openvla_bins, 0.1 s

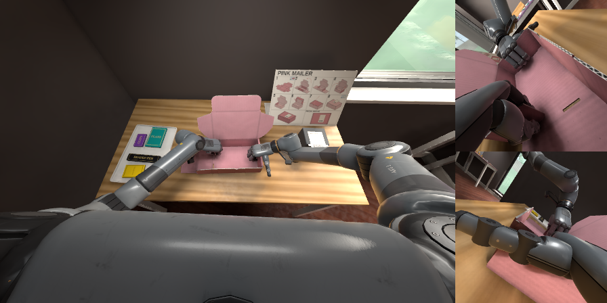R 130 47 817, -32 47 82, -95 -13 -29, 13, tips 123 4 47, 23 33 95, 6 35 94, -12 34 91. L -68 8 821, 0 30 96, -99 12 -4, 0, tips 18 -40 122, 24 -54 124, 6 -53 123, -13 -51 120. Base. Head 3 61. Camera 1542, 0 -49 -87

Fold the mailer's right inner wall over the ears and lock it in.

128 128 128 129 130 128 36 128 128 128 128 128 128 128 128 128 128 128 128 128 128 128 128 128 128 0 128 128 128 128 128 128 128 128 128 128 128 128 128 128 128 128 128
